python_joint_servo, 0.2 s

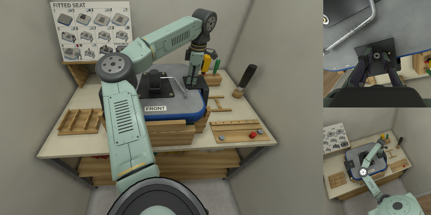R joints -21 106 82 78 76 101 47, 771 -192 951, 1 0 -100, 96 -27 1, 24. Torso joints 600. Base. Head -4 47. Camera 235 -6 1329, 68 -5 -73, -7 -100 0
arm.servo_j([-0.372, 1.846, 1.431, 1.363, 1.332, 1.755, 0.812])
arm.gripper.move(0.024)
torso.move(0.600)
base.move(0.000, 0.000, 0.000)
head.move(-0.069, 0.820)

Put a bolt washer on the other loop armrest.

arm.servo_j([-0.373, 1.844, 1.431, 1.364, 1.331, 1.754, 0.812])
